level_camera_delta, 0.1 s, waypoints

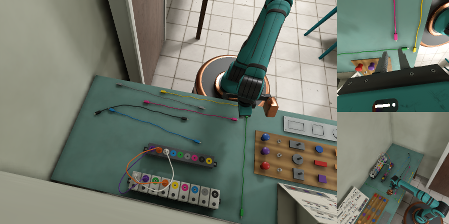R 363 881 405, 18 98 -2, 7 0 100, 28. Camera 1002, 2 91 42, 100 -2 0

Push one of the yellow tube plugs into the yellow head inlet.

R585550585498513473500
